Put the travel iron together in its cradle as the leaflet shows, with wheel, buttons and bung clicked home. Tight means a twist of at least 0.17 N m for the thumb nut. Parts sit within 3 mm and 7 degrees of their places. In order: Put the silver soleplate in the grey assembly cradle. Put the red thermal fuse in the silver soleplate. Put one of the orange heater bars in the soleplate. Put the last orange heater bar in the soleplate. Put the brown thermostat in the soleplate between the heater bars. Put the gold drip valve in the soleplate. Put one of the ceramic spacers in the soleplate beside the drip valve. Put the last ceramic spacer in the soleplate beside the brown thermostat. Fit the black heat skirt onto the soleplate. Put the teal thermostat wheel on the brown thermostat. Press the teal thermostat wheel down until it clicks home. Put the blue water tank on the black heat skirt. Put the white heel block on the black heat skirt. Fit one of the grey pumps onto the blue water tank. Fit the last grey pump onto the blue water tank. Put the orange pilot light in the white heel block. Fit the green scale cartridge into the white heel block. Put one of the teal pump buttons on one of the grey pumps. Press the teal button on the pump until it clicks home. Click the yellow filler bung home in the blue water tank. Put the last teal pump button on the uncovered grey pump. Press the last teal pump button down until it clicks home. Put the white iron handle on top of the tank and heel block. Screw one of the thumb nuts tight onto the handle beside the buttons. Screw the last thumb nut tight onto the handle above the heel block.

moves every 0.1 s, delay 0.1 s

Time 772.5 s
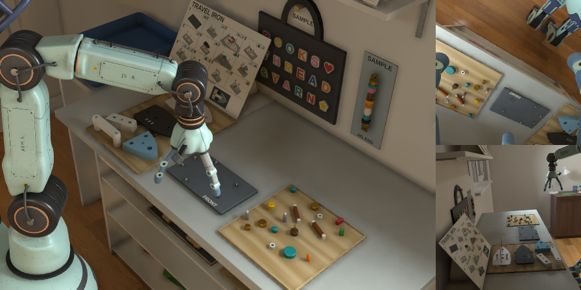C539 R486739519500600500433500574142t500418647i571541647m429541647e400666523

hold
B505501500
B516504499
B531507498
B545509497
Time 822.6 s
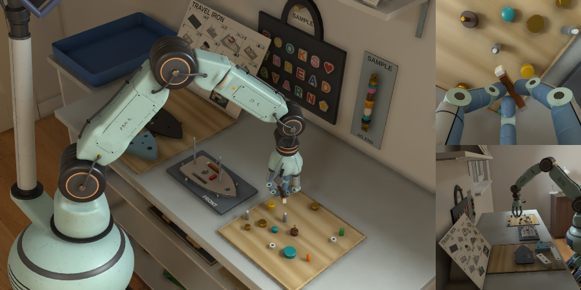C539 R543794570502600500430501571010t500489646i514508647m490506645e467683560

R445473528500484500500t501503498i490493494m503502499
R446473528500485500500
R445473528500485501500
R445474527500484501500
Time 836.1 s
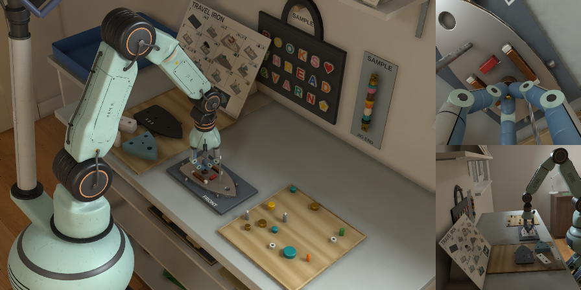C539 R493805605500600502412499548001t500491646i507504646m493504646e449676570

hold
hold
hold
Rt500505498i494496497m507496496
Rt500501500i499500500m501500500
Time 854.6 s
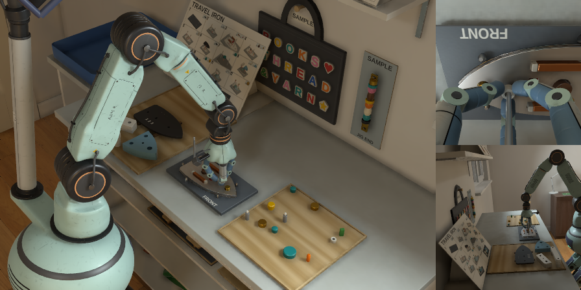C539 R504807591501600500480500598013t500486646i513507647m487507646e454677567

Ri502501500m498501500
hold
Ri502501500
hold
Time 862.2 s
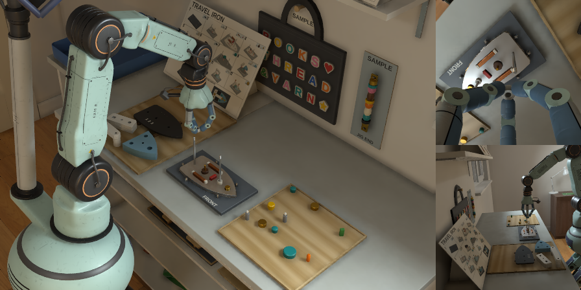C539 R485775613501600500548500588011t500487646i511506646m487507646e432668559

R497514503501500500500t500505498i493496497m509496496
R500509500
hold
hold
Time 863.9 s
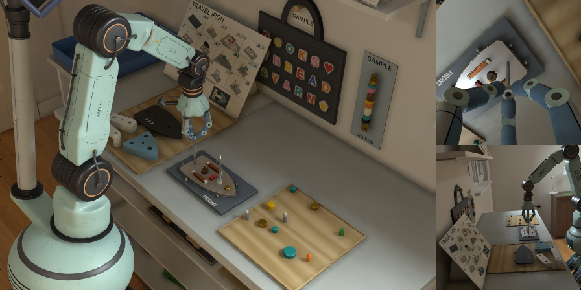C539 R484782614500600500548499588011t500487646i512506647m488507646e435669562

R500515500
R500523500
R500528500
R500531500i491497496
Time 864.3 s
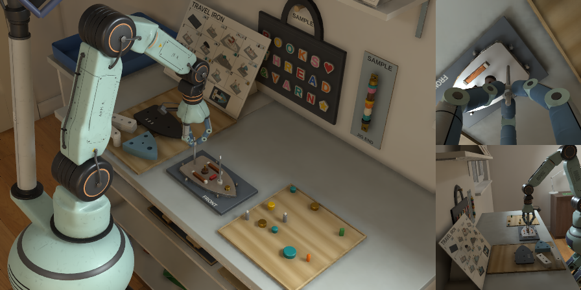C539 R484791614500600500548500588011t500487646i512506647m488507646e439671566

R500531500
R500529500
R500526500
R500519500
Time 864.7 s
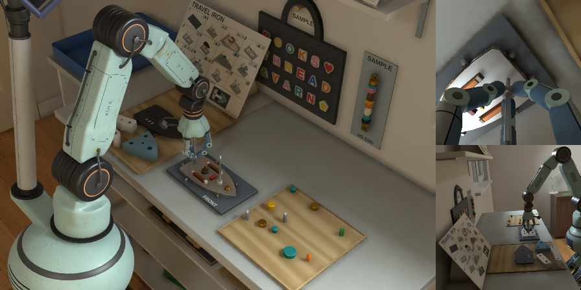C539 R484804614500600500548500588011t500487646i511507646m487507646e445675572

R500510500
R500504500
hold
Ri493495496
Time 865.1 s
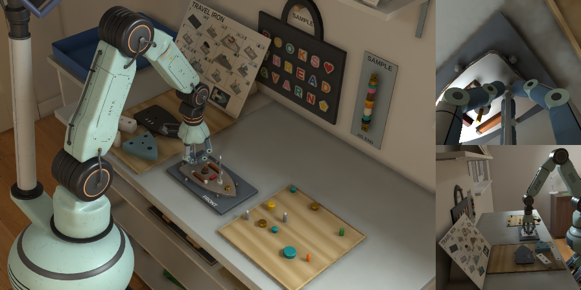C539 R484807614500600500548499588011t500487646i511507646m487507646e447677574

hold
Rt500504498i494497497m506497497
Rt500501499i498499499m502499499
Rt500499500i501501500m499501500
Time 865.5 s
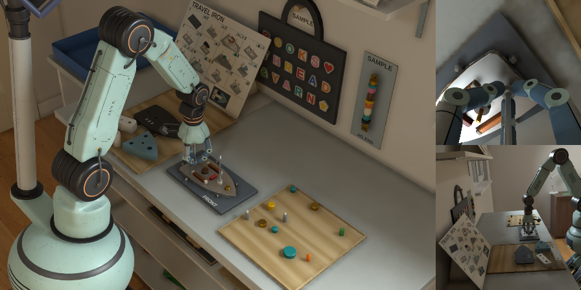C539 R484807614500600500548499588012t500486646i512507647m487507646e447676574

Rt500497500i502502500m497501500
Rm498501500
hold
Rt500499500i502501500m501500500
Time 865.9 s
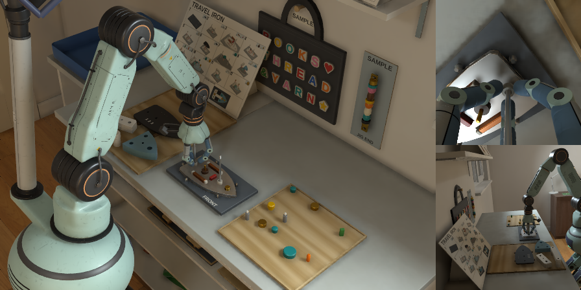C539 R484807614500600500548499588018t500483646i514509647m485508646e447676574

Rt500499500m501500500
Rm500500501
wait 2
R497497505t500488500i511506500m490506500
R493493513500502500500t500476500i521512500m479512500
R486493528500505500500t500466500i529517500m471517500
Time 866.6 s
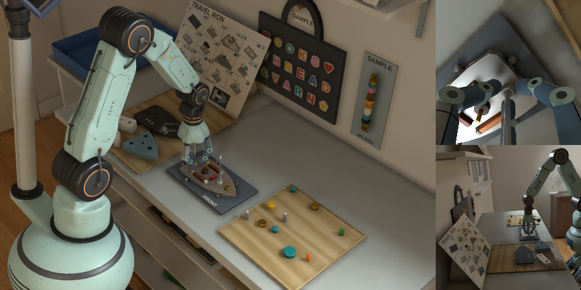C539 R484806615500600500548500587030t500476646i520512647m480511647e446676574

R480495542500507500500t500463500i533519500m467519500
R476497552500509500500t500463499i534520499m466520499
R473499557500510500500t500471500i528516499m472516499
R471500560500511500500
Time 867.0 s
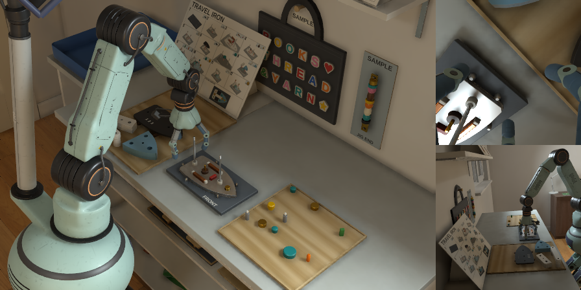C539 R475804634501600500558500581122t500430647i559534648m441534648e444680584

R471501559501511501500t500493500
R472501558501510501500
R472501559501510500500
R474502555501509500500
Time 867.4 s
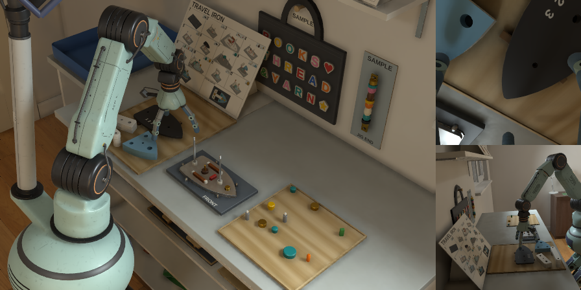C539 R461804663501600499572500569142t500418647i571541646m429541647e441688598

R477504547501508500500
R485505531501506500500
R492505518
R497503507501501501500
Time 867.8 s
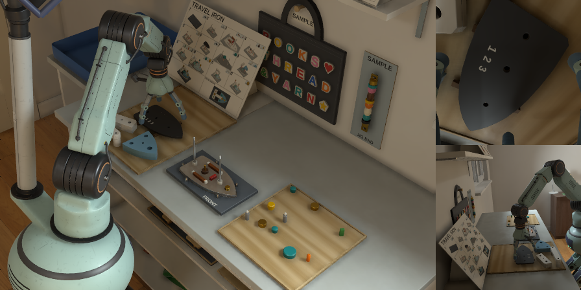C539 R454805678501600499578500563142t500418647i571541646m429541647e438695607

hold
R500500500
hold
R500501500
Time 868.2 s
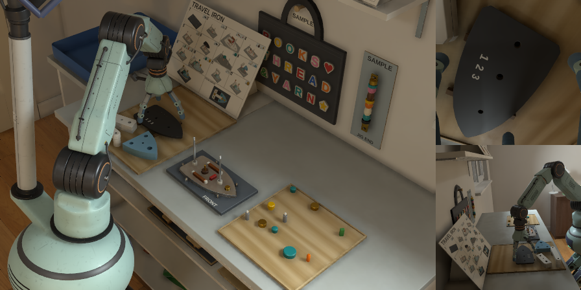C539 R453806679500600500578500563142t500418647i571541646m429541647e439695608

R500506500
R501511500
R501513500
R500512500
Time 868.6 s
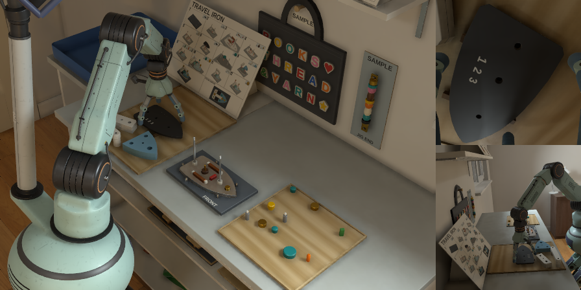C539 R454810679500600500578500563142t500418647i571541646m429541647e439697609

R500507500500501499500
R500503500
R500500500501500500500
hold
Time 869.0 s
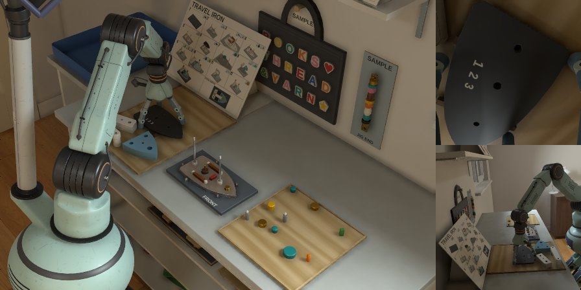C539 R454812679501600501578499562142t500418647i571541646m429541647e439698610

hold
Rt500506500i495497500m505497500
Rt500512500i489494500m510494500
Rt500511500i490494500m510495500
Rt500501501i498498502m502499502
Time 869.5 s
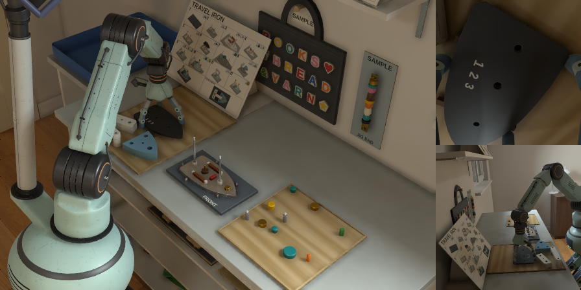C539 R454812679501600501578499562136t500423646i565539646m434538646e439698610

Rt500507504i492492505m509494505
Rt500514505i483487506m517488506
Rt500515504i482487505
Rt500517503i484487503m518488503
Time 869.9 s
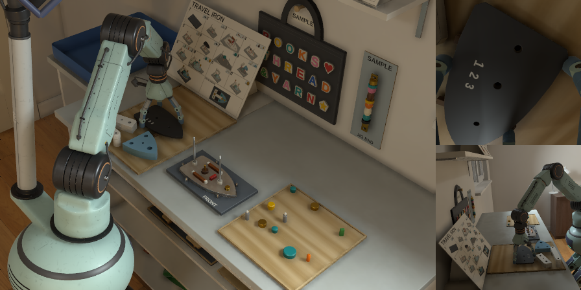C539 R454811679501600501579499562132t500423648i561538649m437537649e439698610

Rt500518503i488486502m516488503
Ri489486502m515487502
Rt500517503i490485502m513487502
R499500500
R500493500i491485502m511486502
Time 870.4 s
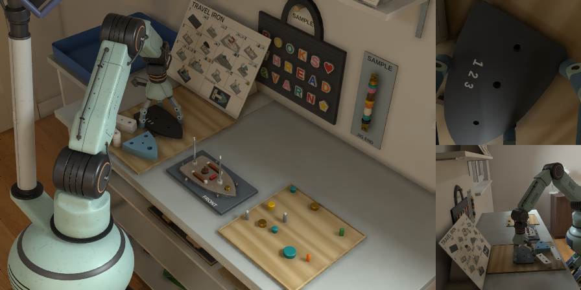C539 R454811679501600501578499562130t500422647i560537649m440537649e439697610

R500482500
R500463500
R501449499i491485502m508486502
R505449492
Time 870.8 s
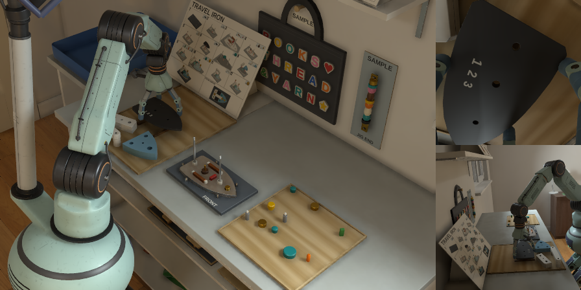C539 R454797678501600501578499562130t500421647i561536649m440536649e438691604

R512457482
R521470467t500520504i492486502m507486502
R527481455
R531489449
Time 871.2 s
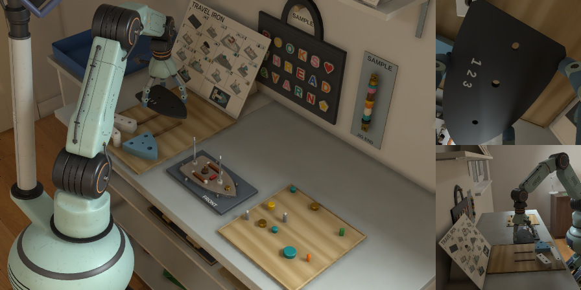C539 R462783665500600501578499562130t500421647i561535649m440535649e438682590

R533492446i493486501m506486501
R533493445
R532493445i494486501
R532493446499500499500
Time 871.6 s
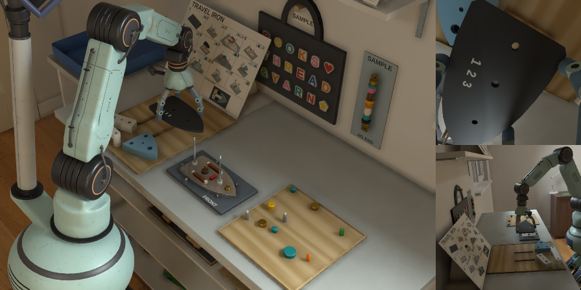C539 R477779638500600502578499562130t500420646i561535649m440534649e439674574

R533493446t500521504i495486501m505486501
R534493445
R533494446
R528498454
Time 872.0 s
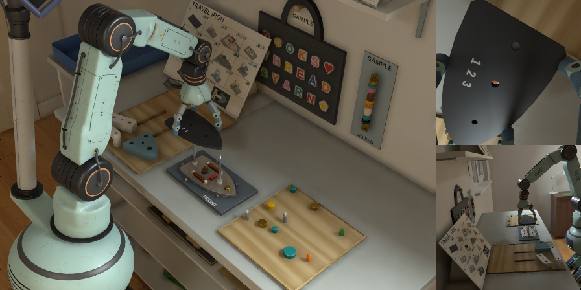C539 R490777618501600502578498562130t500420646i561535649m439534649e437670563

R523502463499499499500
R514506477
R507507490
R502505496
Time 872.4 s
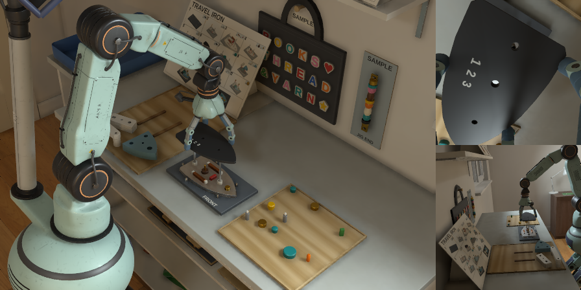C539 R496779607501600501578498563130t500420646i561535648m439534649e437670561

hold
hold
Rt500523505
R501500501
R502502500499500500500
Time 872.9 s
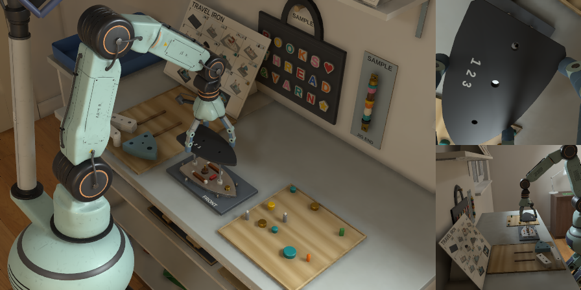C539 R496779606502600501578498563130t500420646i561535648m439534649e437670561

R502503499
R502504499
R501504500
R500504500
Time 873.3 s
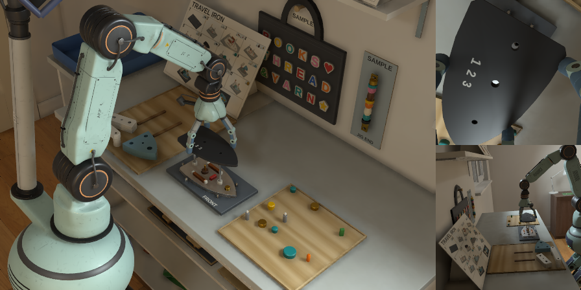C539 R497781606502600500578498563131t500420646i561535648m439534649e439670562

R500500500
R500499500
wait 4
R500498500
R500496500
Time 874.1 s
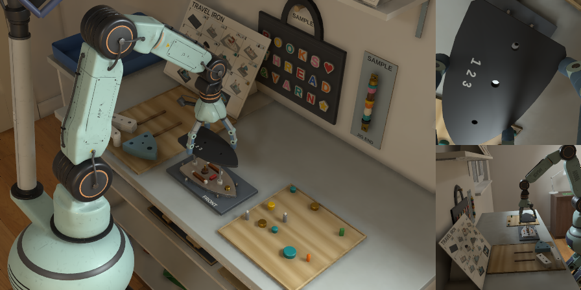C539 R497781606502600500578499563131t500420646i561535648m439534649e439670562

R500496500
hold
hold
hold
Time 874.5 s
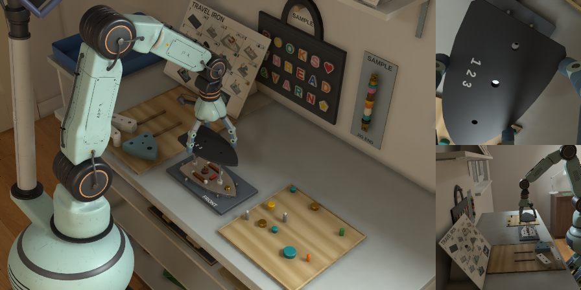C539 R497780606502600500578498563131t500420646i561535648m439534649e438670562

R501501500499499501500
R503502500499497501500
R503503501500496501500
R502503501500498500500
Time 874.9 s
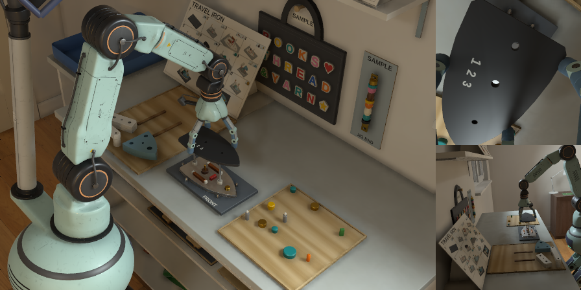C539 R498781606500600500575500566131t500420646i561535648m439534649e440671563

R501503500
R500499500
hold
hold
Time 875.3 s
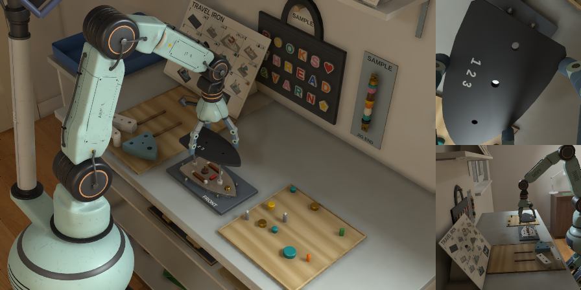C539 R498781606501600500575500566131t500420646i561535648m439534649e440671563

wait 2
R500500500
hold
R500498500
R500496500
Rm505487502
hold
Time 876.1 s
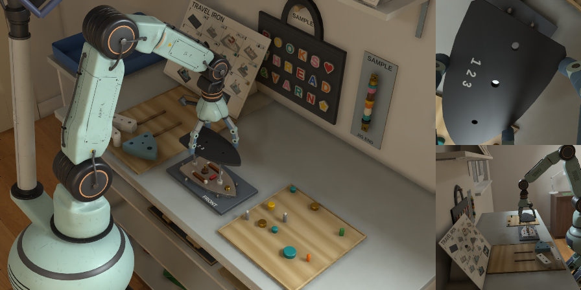C539 R498780606501600500575499566130t500420646i561535648m439534649e439671563

hold
hold
R501501499
R501502499500501500500
R501503499
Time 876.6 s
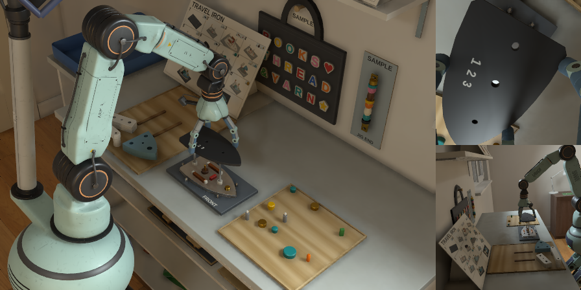C539 R499781606501600500575499566131t500420646i561535648m439534649e440671563

R500503500
R500503500
R500499500
hold
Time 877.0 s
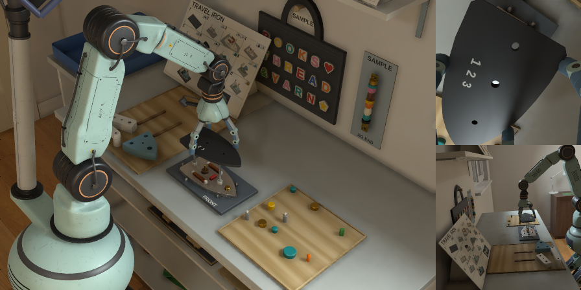C539 R499781606501600500576500565131t500420646i561535648m439534649e440671563

hold
hold
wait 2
R500498500
R500496500
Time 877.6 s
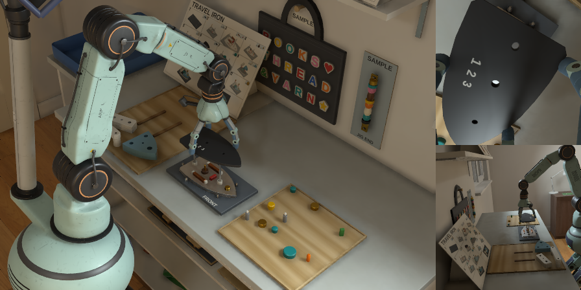C539 R499781606501600500576499565131t500420646i561535648m439534649e440671563

hold
hold
R500499500
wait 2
R500501499500501499500
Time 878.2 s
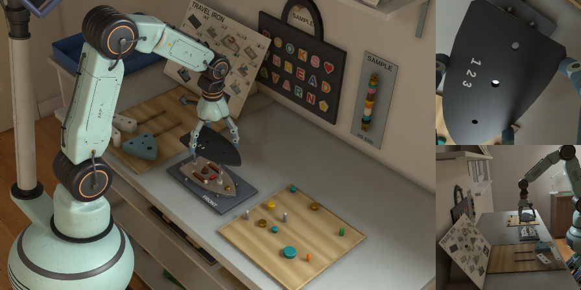C539 R499780606501600500576499565131t500420646i561535648m439534649e439671562

R501503498
R501503499
R501503500
R500503500
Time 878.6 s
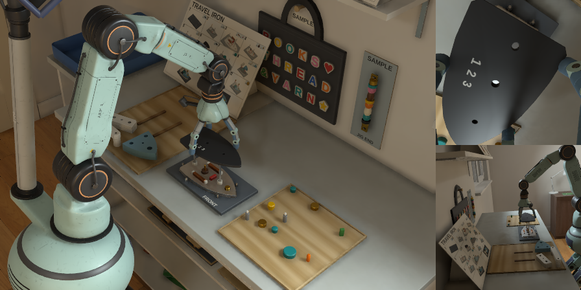C539 R499781606502600500576499565131t500420646i561535648m439534649e440671563

R500499500
R500499500
hold
hold
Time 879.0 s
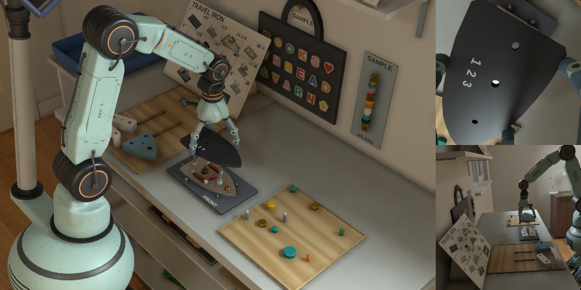C539 R499781606502600500576499565131t500420646i561535648m439534649e440671563

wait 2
R500498500
R500496500
R500496500
hold
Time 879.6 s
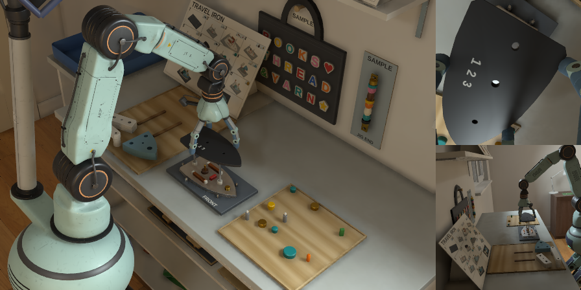C539 R499780606502600500576499565131t500420646i561535648m439534649e439671562

hold
hold
R501501500
R502502500500498500500
R502503500500497500500
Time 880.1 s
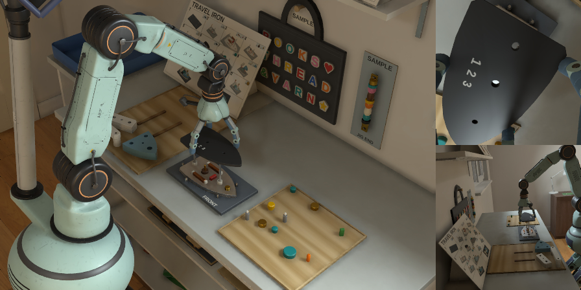C539 R499780606502600500575499566131t500420646i561535648m439534649e440671562

R501504500
R500504500
R500499500
hold
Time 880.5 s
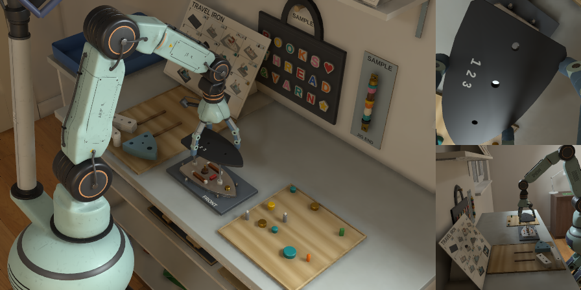C539 R500781606502600500574499567131t500420646i561535648m439534649e440671563

hold
hold
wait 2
R500498500
R500496500
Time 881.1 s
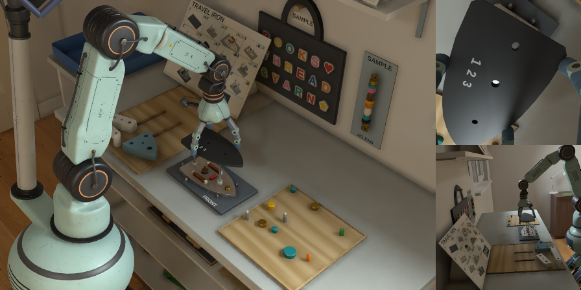C539 R500781606502600500575499567131t500420646i561535648m439534649e440671563

hold
hold
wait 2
R500501498
R500503498
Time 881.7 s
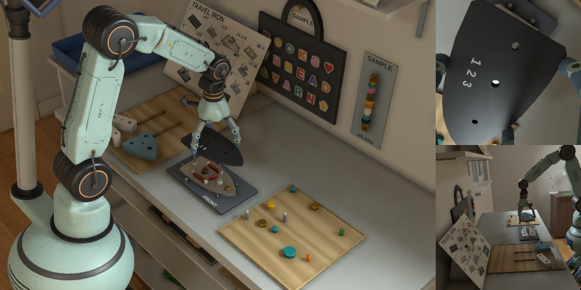C539 R500780605502600500575499567131t500420646i561535648m439534649e440671562

R500504499
R500503500499500500500
R500499500500500500500
R500499500500500500500
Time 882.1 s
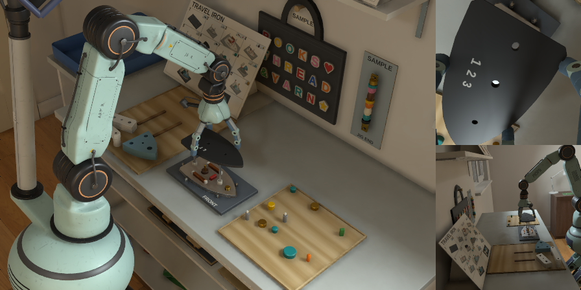C539 R500781605502600499575499567131t500420646i561535648m439534649e440671563

hold
hold
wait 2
R500499500500501500500
R499497501
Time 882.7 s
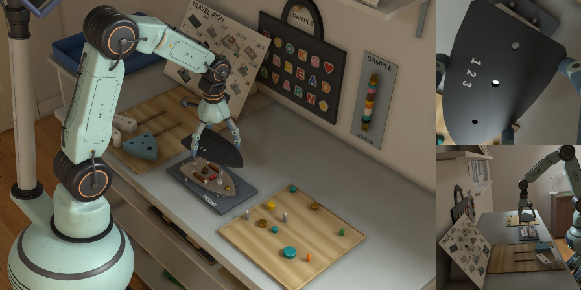C539 R500781605502600500575499567131t500420647i561535648m439534649e440671563

R497497502500502500500
R494497503500503500500
R494498504499503500500
R495499503499503500500
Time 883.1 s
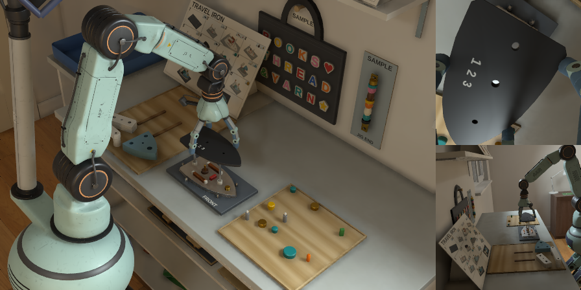C539 R498780606502600499577499563131t500420647i561535648m439534649e439670562

hold
hold
hold
R500501500
R500502500
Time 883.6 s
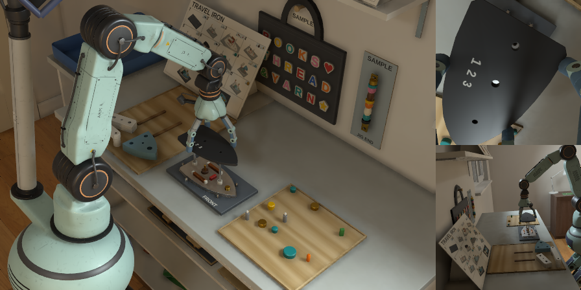C539 R497780607502600499578499562131t500420647i561535648m439534649e439670562

R500503500501500501500
R500504500
R500504500500500500500
hold
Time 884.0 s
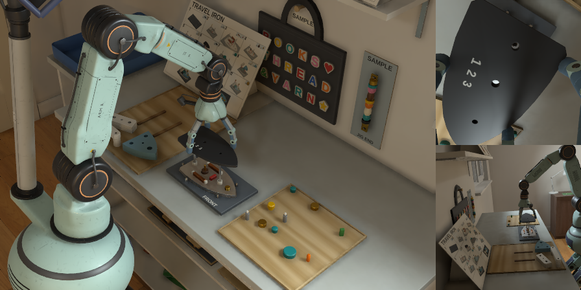C539 R497782607501600500578499562131t500420647i561535648m439534649e439671563

R499501500
R500501500
hold
hold
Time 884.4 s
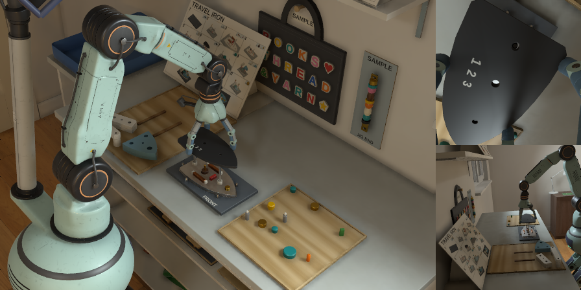C539 R497782607501600500578499562131t500420647i561535648m439534649e440671563

hold
R499506500
R499513500
R500521500
